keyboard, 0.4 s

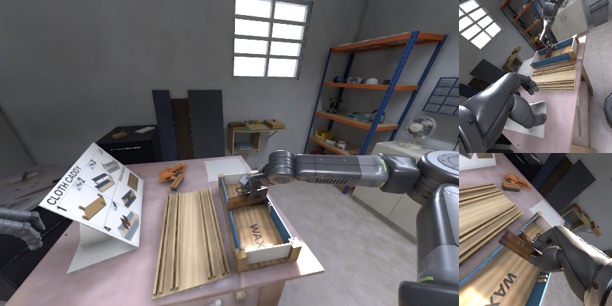R 78 401 443, -3 100 5, -42 -5 91, 1, tips 15 38 124, 23 54 125, 6 54 125, -10 42 56, -22 42 51. L -361 267 145, 13 98 16, -62 21 -75, 54, tips 15 -12 124, 24 -81 125, 6 -81 125, -10 -40 66, -21 -39 60. Base. Head -23 24. Camera 541, 1 44 90, 100 -1 0

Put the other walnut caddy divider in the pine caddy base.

R> d14 f10 w13 e11 x1
